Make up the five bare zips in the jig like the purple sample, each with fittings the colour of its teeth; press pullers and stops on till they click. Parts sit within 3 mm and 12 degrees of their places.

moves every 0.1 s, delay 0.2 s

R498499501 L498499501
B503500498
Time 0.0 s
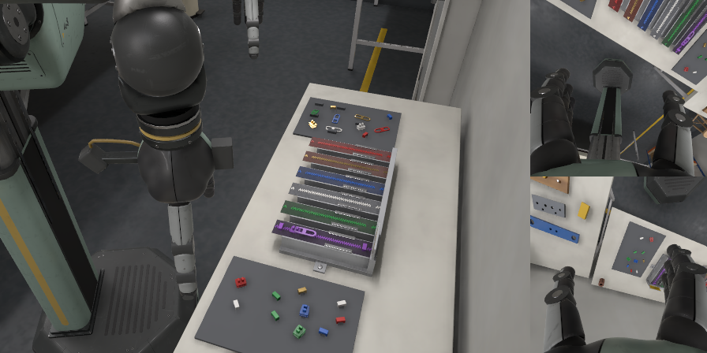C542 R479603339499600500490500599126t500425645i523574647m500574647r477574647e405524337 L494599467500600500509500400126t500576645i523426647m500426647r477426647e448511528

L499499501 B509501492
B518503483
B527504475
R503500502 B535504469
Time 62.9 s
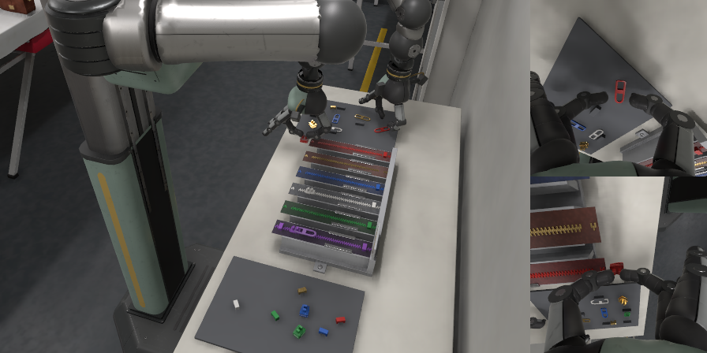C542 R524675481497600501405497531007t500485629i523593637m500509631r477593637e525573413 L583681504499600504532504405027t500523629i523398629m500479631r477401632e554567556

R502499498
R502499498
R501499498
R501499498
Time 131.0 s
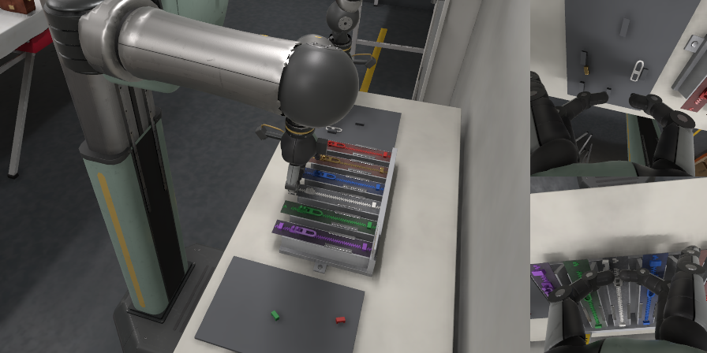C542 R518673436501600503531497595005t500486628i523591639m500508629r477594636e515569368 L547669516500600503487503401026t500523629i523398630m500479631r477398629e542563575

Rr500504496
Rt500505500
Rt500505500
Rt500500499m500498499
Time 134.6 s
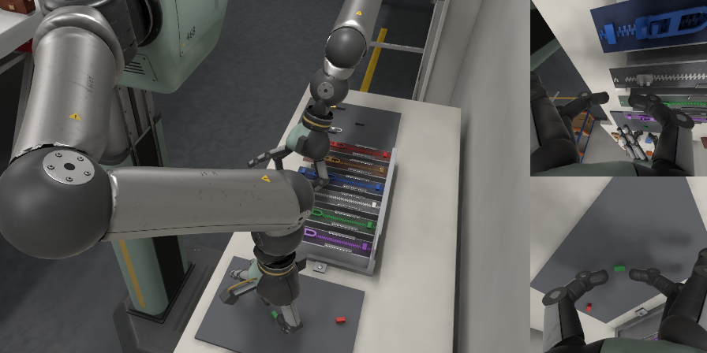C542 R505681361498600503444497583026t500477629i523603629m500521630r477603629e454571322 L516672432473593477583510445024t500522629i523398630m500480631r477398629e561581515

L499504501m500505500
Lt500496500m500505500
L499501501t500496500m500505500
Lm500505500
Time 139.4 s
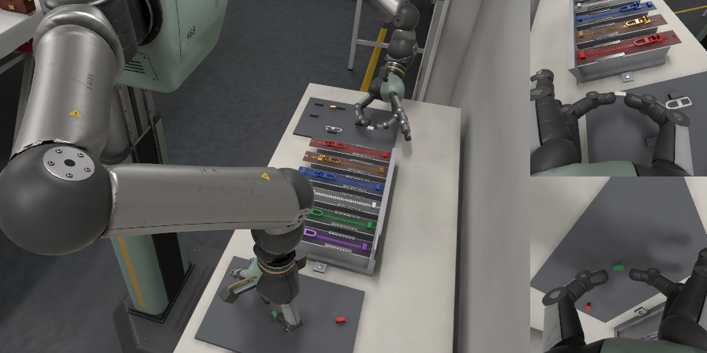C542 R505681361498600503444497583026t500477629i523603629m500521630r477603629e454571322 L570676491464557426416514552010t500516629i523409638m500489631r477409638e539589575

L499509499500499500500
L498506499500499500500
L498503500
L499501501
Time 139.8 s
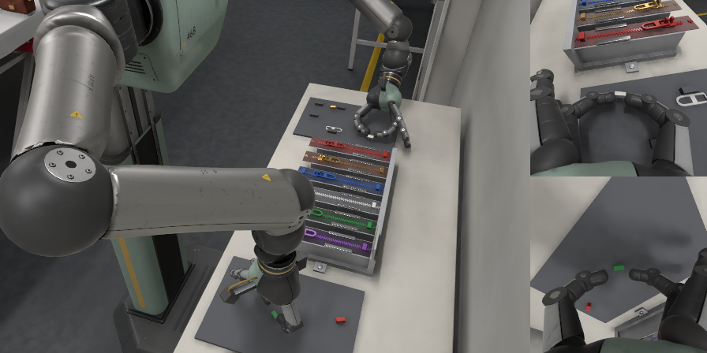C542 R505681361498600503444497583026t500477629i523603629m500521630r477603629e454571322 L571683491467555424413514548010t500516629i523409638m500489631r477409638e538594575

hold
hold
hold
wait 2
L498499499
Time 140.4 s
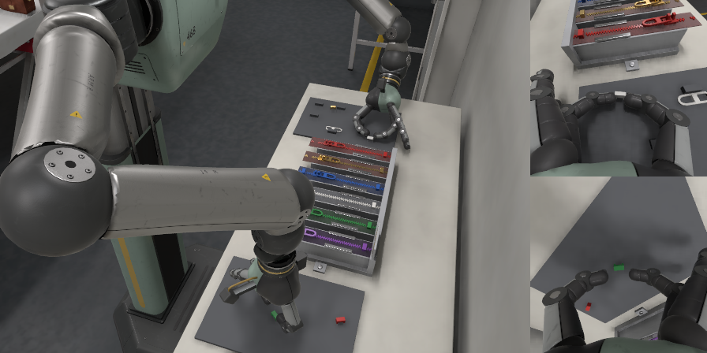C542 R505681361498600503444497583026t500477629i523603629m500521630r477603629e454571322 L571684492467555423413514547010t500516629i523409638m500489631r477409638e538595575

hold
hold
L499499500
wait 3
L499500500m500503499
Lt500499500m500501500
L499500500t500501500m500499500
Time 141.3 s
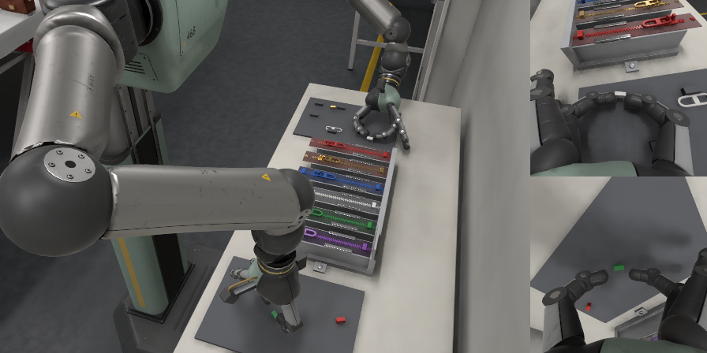C542 R505681361498600503444497583026t500477629i523603629m500521630r477603629e454571322 L571684491467555423413514547010t500516629i523409638m500489631r477409638e538595575

hold
Lt500502500m500498500
Lt500504500i500495497m500495500r500495497
Lt500506500i500492494m500492500r500492495
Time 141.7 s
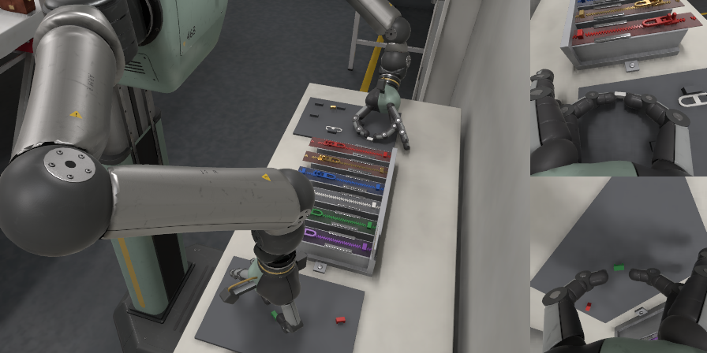C542 R505681361498600503444497583026t500477629i523603629m500521630r477603629e454571322 L571684491467555423413514547011t500517629i523409638m500488631r477409638e538595575

Lt500506500i500491493m500492500r500492494
Lt500503500i500496496r500494495
Li500493494
Li500496496r500496496
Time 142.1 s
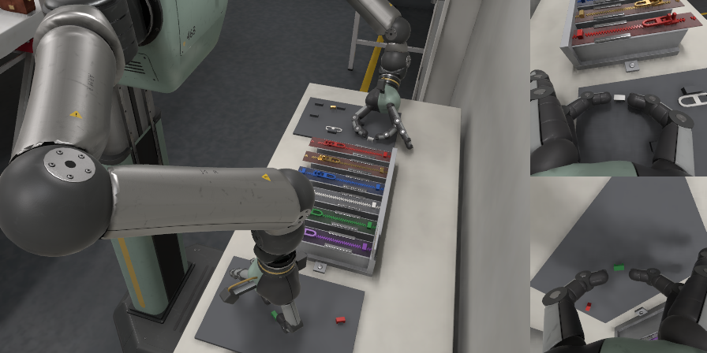C542 R505681361498600503444497583026t500477629i523603629m500521630r477603629e454571322 L571684491467555423413514547023t500522629i523403634m500482631r477401632e538595575

hold
Li500498498
L499497501r500498498
L499495501m500500499
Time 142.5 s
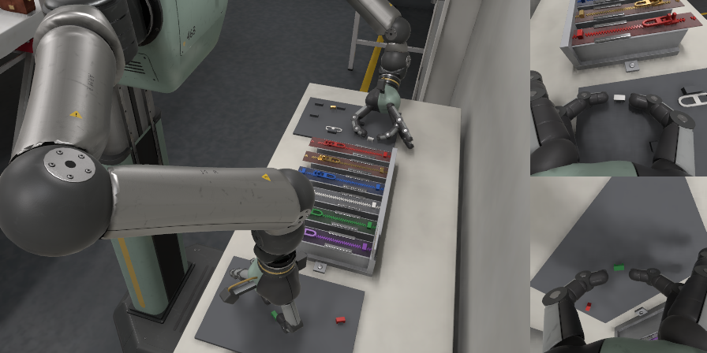C542 R505681361498600503444497583026t500477629i523603629m500521630r477603629e454571322 L571684491467555423413514547026t500523629i523400631m500479631r477401632e538595575

L500493502
L500491502501500499500r500498498
L499492501506499497500
L498494499513499493500
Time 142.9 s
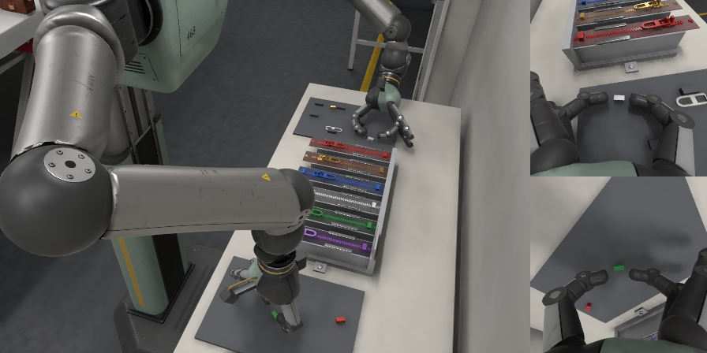C542 R505681361498600503444497583026t500477629i523603629m500521630r477603629e454571322 L571682492467555423413514547026t500523629i523398629m500479631r477402634e537594576

L498495498523498489500e500480506
L497495497531497486500
L497495496535497484500
L497498495535497485500
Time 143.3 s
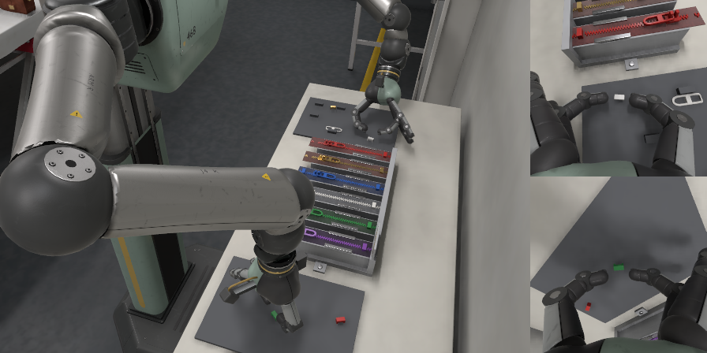C542 R505681361498600503444497583026t500477629i523603629m500521630r477603629e454571322 L571680492478577440413512548026t500523629i523398629m500479630r477404635e537586579

L498499496532497487500
L498500497527497490500
L498500498519498494500e524495462
L499500499512499497500
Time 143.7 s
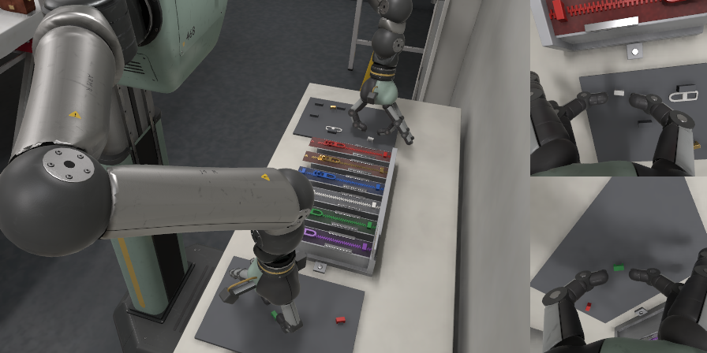C542 R505681361498600503444497583026t500477629i523603629m500521630r477603629e454571322 L571680491496598478413507548026t500523629i523398629m500479630r477404635e545584570

L499500501506500498500
hold
hold
hold
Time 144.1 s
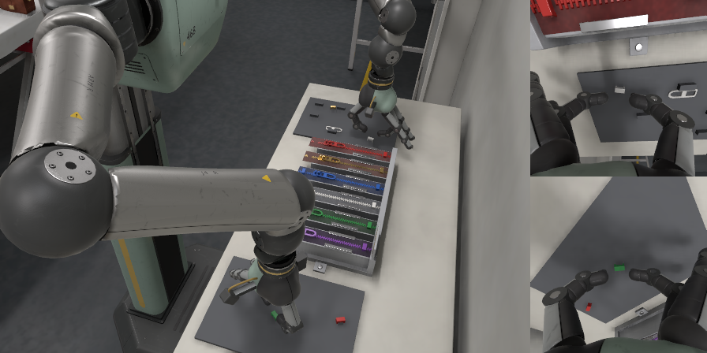C542 R505681361498600503444497583026t500477629i523603629m500521630r477603629e454571322 L571680491503600498412504548026t500523629i523398629m500479630r477404635e552583559

hold
hold
L501503500500501500500
L502508501500502500500t500498499m500501500r500493494
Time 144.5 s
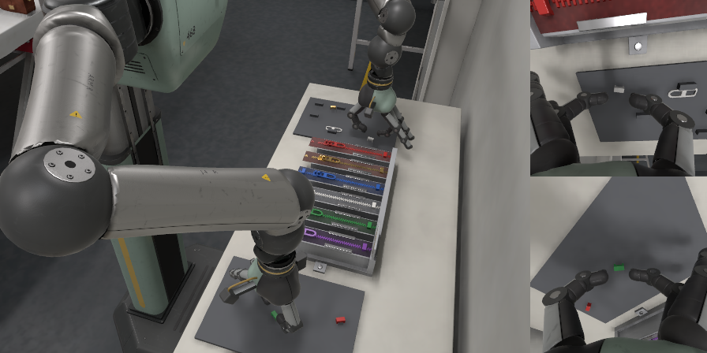C542 R505681361498600503444497583026t500477629i523603629m500521630r477603629e454571322 L571680491503600498412504548026t500523629i523398629m500479630r477404635e552583559

L501510501500502500500t500495499m500505500
L499509500
L499506500t500496500m500505500
L499503501t500497500m500505500
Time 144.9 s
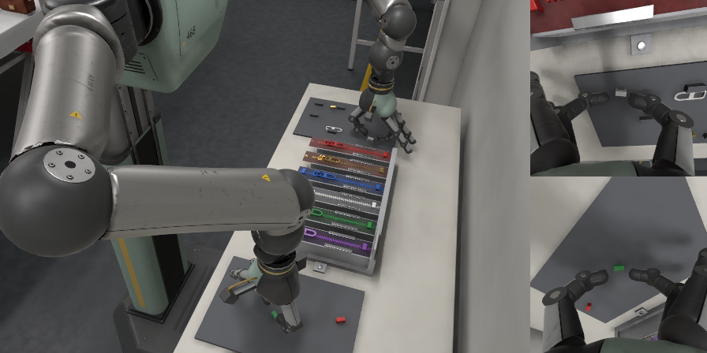C542 R505681361498600503444497583026t500477629i523603629m500521630r477603629e454571322 L572684491503600498413503550022t500521629i523398629m500481630r477400632e552584558

Lt500497500m500505500
Lt500497500m500505500
L499498500t500496500m500505500
Lt500501500m500501500
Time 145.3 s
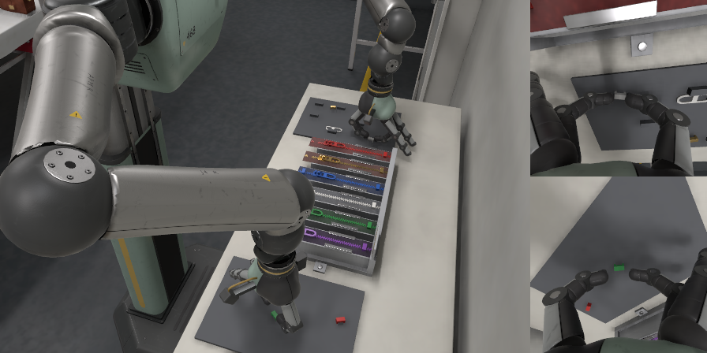C542 R505681361498600503444497583026t500477629i523603629m500521630r477603629e454571322 L572685491503600498413503550012t500517629i523398629m500487630r477399631e552585558

L499498500t500499498i500502502m500503498r500500499
Li500506505r500502502
L499498501t500498499m500504499r500503502
L499498501i500505504m500503499r500502502
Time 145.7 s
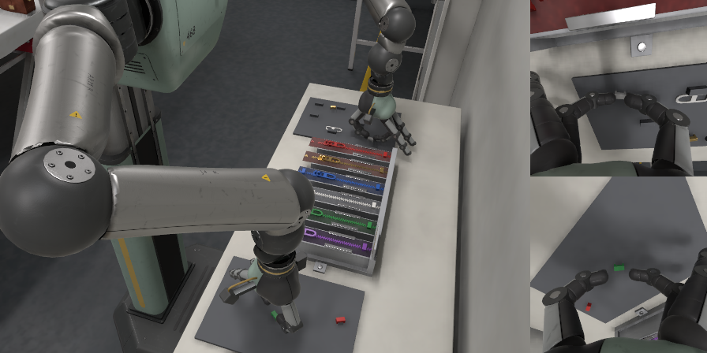C542 R505681361498600503444497583026t500477629i523603629m500521630r477603629e454571322 L571684491503600498413504550010t500517629i523398630m500489630r477400632e552585558

Li500505504
L500498501i500505503r500504503
Lr500502502e502497497
L499499500
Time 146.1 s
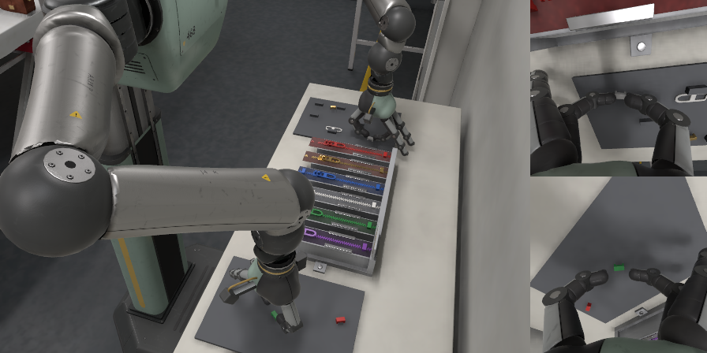C542 R505681361498600503444497583026t500477629i523603629m500521630r477603629e454571322 L571684491503600498413504550010t500517629i523405636m500489631r477403634e552585558

Li500501501r500501501
Lr500501500
Lr500500499
hold
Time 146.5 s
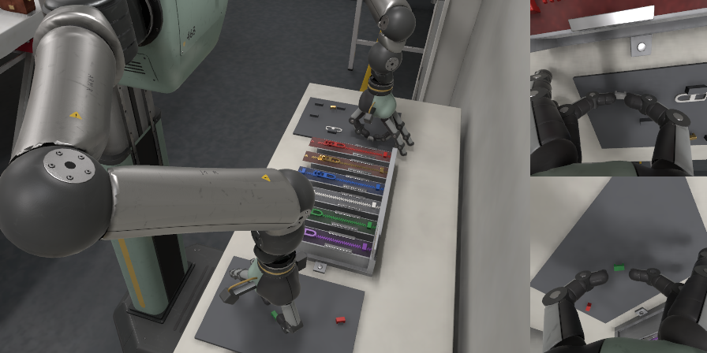C542 R505681361498600503444497583026t500477629i523603629m500521630r477603629e454571322 L571684491503600498413504550010t500517629i523408637m500489631r477405635e552584558

L500500502
hold
hold
hold
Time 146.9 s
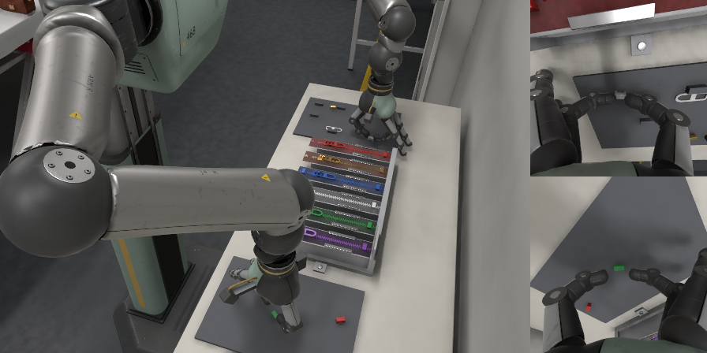C542 R505681361498600503444497583026t500477629i523603629m500521630r477603629e454571322 L572684491503600498413504550010t500517629i523409638m500489631r477409638e552584558

L499495501
L499490501
L499483500
L497476498500502500500e503483499
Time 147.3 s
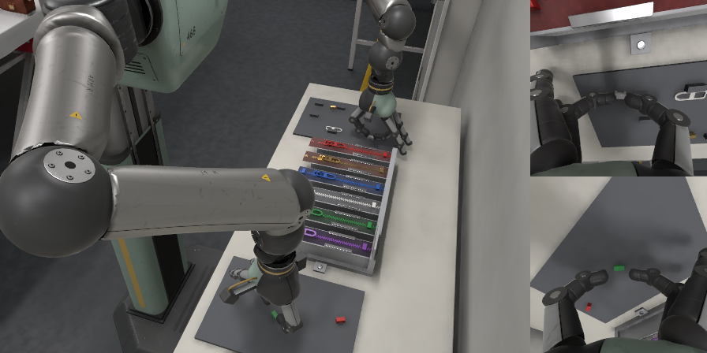C542 R505681361498600503444497583026t500477629i523603629m500521630r477603629e454571322 L572683491503600498413504550010t500517629i523409638m500489631r477409639e552584558

L492465492500506500500e507467493
L485459485501510500500e509458487
L474464473501518500500e511461476
L464474463500526500500e512466464
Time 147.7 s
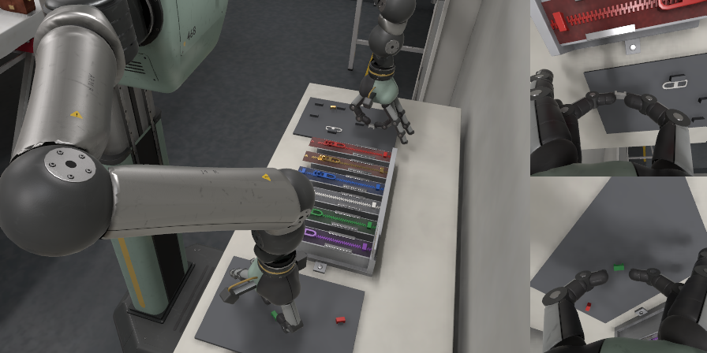C542 R505681361498600503444497583026t500477629i523603629m500521630r477603629e454572322 L568668487503600498418504557010t500517629i523409638m500489631r477409639e554571556

L459487458500530501500e513479455
L458495456500531501500
L458500457500531500500
L456500455500532500500
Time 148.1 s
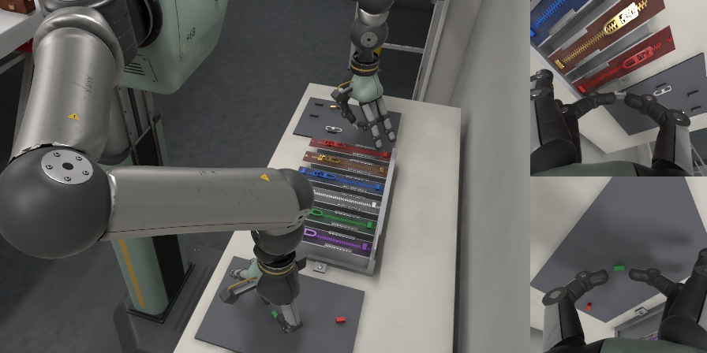C542 R505681361498600503444497583026t500477629i523603629m500521630r477603629e454572322 L554661472502600497444504583010t500517629i523409638m500489631r477409639e558561544

L456500456500531500500e504500442
L457500455499531500500e499499441
L458504457499530501500e495504443
L461510461500528501500e491509445
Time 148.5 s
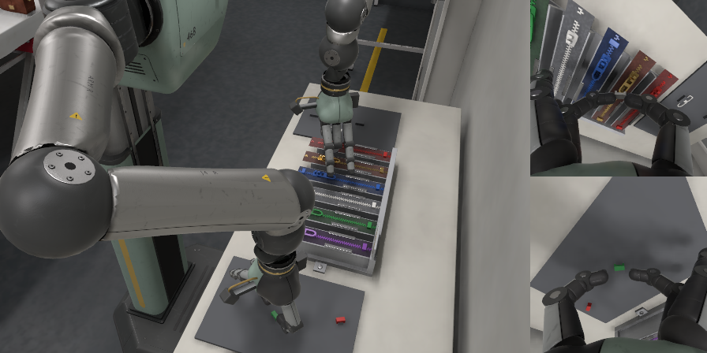C542 R505681361498600503444497583026t500477629i523603629m500521630r477603629e454571322 L535661452501600497490504599010t500517629i523409638m500489631r477409639e561561519

L470517470499522500500e491513457
L480522481499514500500e492514470
L491519492499507500500e496514486
L497513498499503500500e498510494
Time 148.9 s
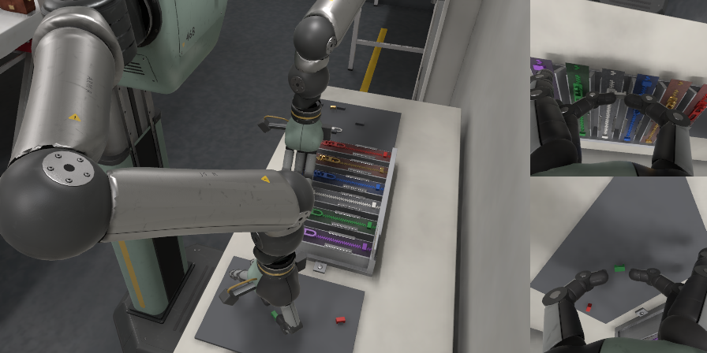C542 R505682361498600503444497583026t500477629i523603629m500521630r477603629e454571322 L520668436499600496527504596010t500517629i523409638m500489631r477409639e558564495

Le501506500
L499501501
L499500501
hold
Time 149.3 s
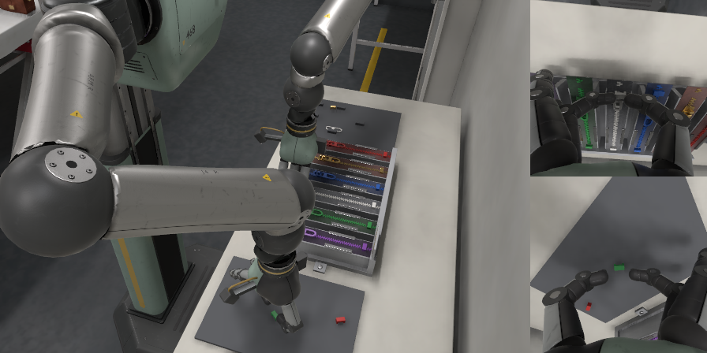C542 R505681361498600503444497583026t500477629i523603629m500521630r477603629e454571322 L518672434499600496531504595010t500517629i523409638m500489631r477409639e557568491

hold
hold
R500503504500499500500 L498502501
R501506506t500502500m500499500 L497504500
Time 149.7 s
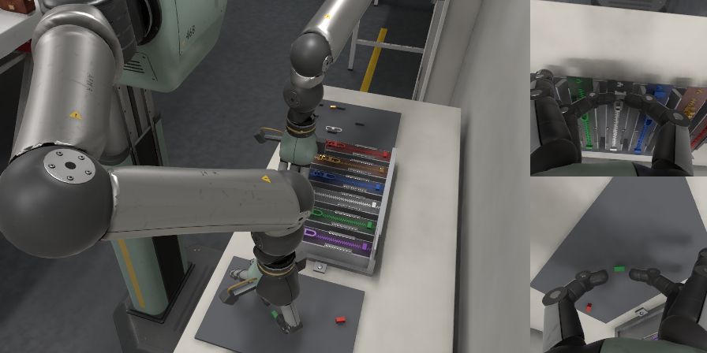C542 R505681361498600503444497583026t500477629i523603629m500521630r477603629e454571322 L518672434499600496531504595010t500517629i523409638m500489631r477409639e557569491

R501507505500499500500t500505500m500495500 L498505499
R500507502 L499504500
R499505501t500504500m500495500 L499502502
R499502501t500503500m500495500 L499500503
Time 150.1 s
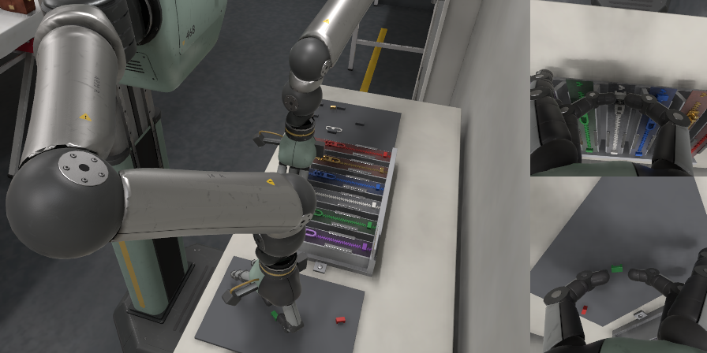C542 R505684362498600503443496582022t500480629i523603629m500519630r477603629e456572323 L518675434499600496531504595010t500517629i523409638m500489631r477409639e557570490

Rt500503500m500495500 L500501503
Rt500503500m500495500
Rt500504499m500495500 L499501501
R500498501t500500499m500499499 L499501501m500504497
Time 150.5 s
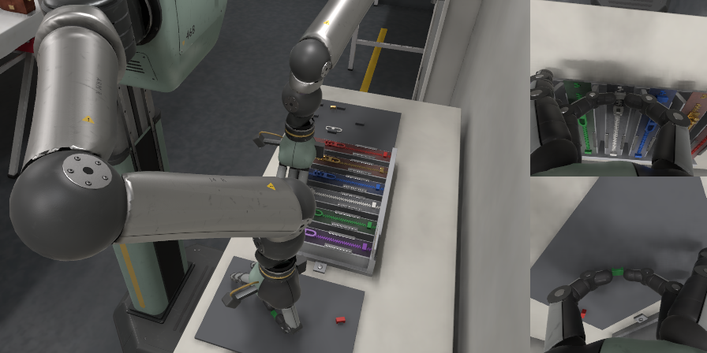C542 R505686362498600503443496582012t500483629i523603629m500513630r477603629e457573323 L518675434499600496531504595010t500517629i523409638m500489631r477409639e557571490

Rt500501498i500496504m500497498r500496504 L499502501
R499498501i500494505r500494505
R499498501t500502499i500494505m500497499r500494505 L499502501
hold
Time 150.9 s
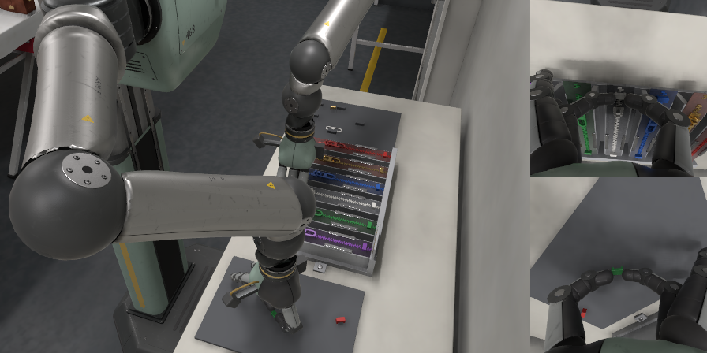C542 R505685362498600503443496582010t500484629i523600632m500512630r477600631e457573323 L518676434499600496531504595010t500516629i523409638m500489630r477409639e557571490

R500498501i500495503r500495503
R500497501i500496503m500497499r500495503
Ri500496503r500495503
hold
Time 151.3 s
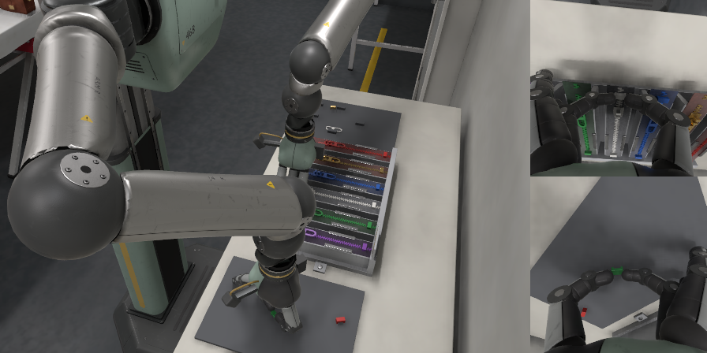C542 R505685362498600503443496582010t500484629i523594636m500511630r477593636e456572323 L518676434499600496531504595010t500516628i523409638m500489630r477409639e557571490

hold
hold
L499500501m500503499r500496497
L499499501t500499500m500501500r500499499
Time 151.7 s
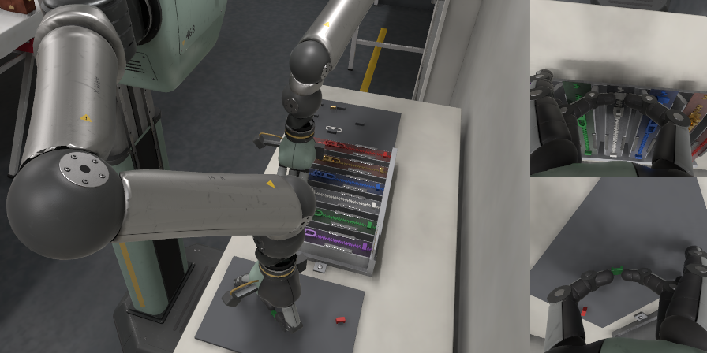C542 R505685362498600503443496582009t500484629i523592638m500511630r477591637e456572323 L518676434499600496531504595010t500516628i523409638m500489630r477409639e557571490

Lt500501500m500499500r500499500
L499497501
L499493501t500502500m500498500
L500490502499501500500t500503500i500496497m500495500r500495497
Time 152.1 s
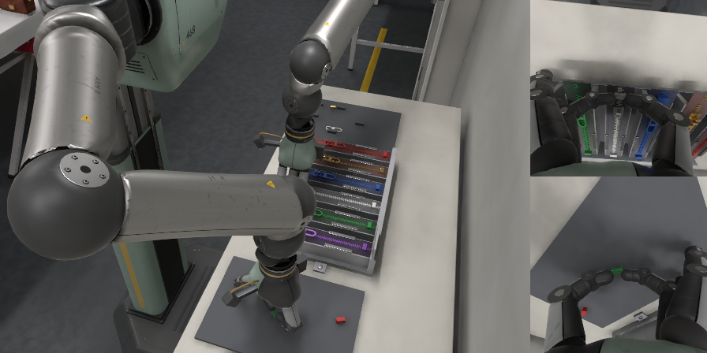C542 R505685362498600503443496582009t500484629i523592638m500511630r477591638e456572323 L518676434499600496531504595011t500517629i523409638m500488630r477410639e557571490

L502488508500505501500t500506500i500493495m500492500r500492494
L506488516500510501500i500491493m500492500r500492493
Ri500499500m500497499 L512490529500519500500i500493494r500495496
Rt500502500 L517493541500528500500i500495496r500496497e509483540
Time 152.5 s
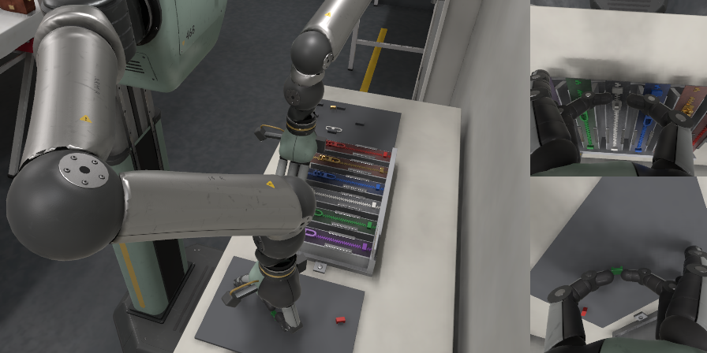C542 R505685362498600503443496582008t500484629i523592638m500510630r477591638e456572323 L518671436498600496536505593020t500521629i523404635m500483630r477404635e557569492

Rt500502499 L520496550500534500500e508482549
Rm500498499 L522498553500536500500i500498499r500496496
Rt500501501i500512491m500500501r500512492 L498499499500498500500
Rt500504501m500497501 Lr500496496
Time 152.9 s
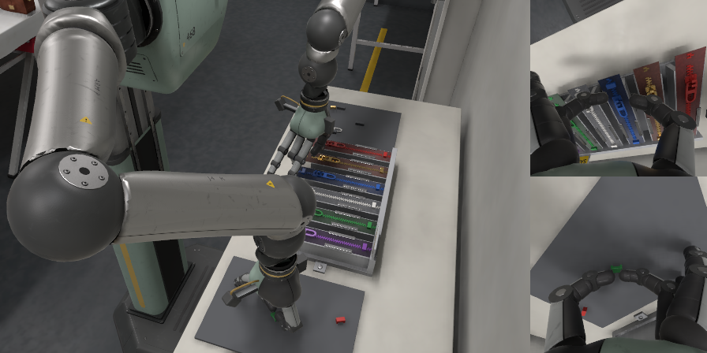C542 R505685362498600503443496582004t500486628i523590638m500508629r477591638e456573323 L526669454497600496572504569027t500523628i523398629m500479630r477401632e561562509

Rt500505501m500497501 Li500499499r500497498
Rt500505500 L499500498i500498498
Rt500505500 Lr500496496
Rt500502500m500499500 Lr500498498
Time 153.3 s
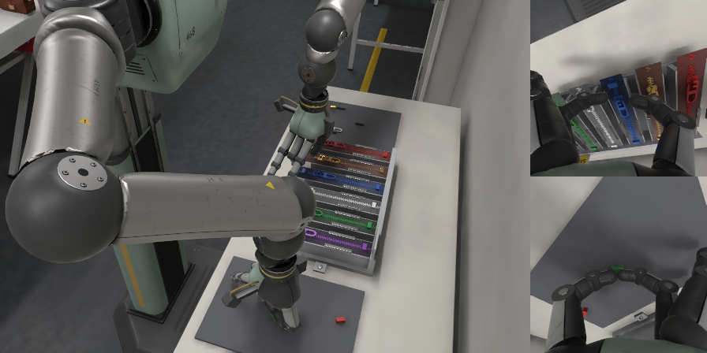C542 R505685362498600503443496582000t500490629i523602630m500506631r477602630e456573323 L525669450497600497566504575027t500523629i523399631m500479630r477400631e561563508

Rt500501499i500498502m500496498r500499500
Ri500496504r500498502
Ri500494505r500497502
Rt500502499i500494505m500496498r500498501
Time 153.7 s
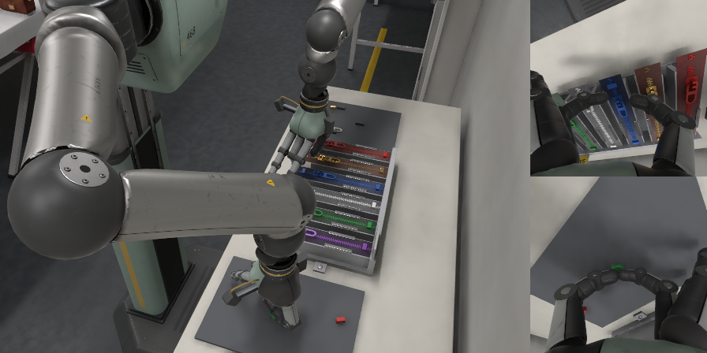C542 R505684362498600503443496582000t500491629i523601631m500505631r477599633e456573323 L525669451497600496566505575027t500523629i523399631m500479630r477398629e561563509

Rt500502499r500498501
Ri500496503r500495504
Rr500495504
hold
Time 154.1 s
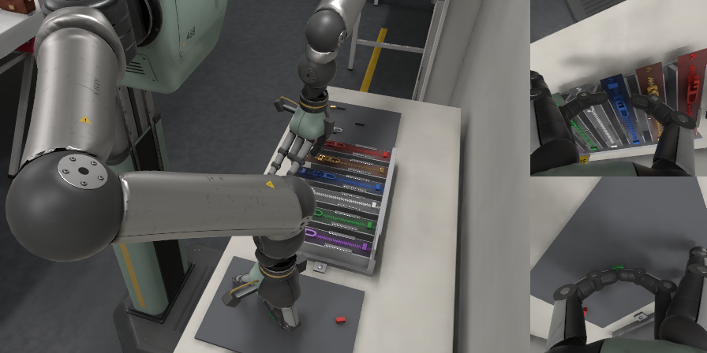C542 R505685362498600503443496582000t500491629i523595636m500505631r477596635e456573323 L525669451497600496566504575027t500523629i523399631m500479630r477398629e561563508

Rt500500499i500500499m500499499r500499501 L501499505500503500500
R499498501t500494501i500505496m500507500r500504497 L504498511500507500500
R499497501t500489500i500509493m500514500r500509493 L508498520500513500500
R500496502t500487501m500515500r500509493 L512499531500520500500e501492530
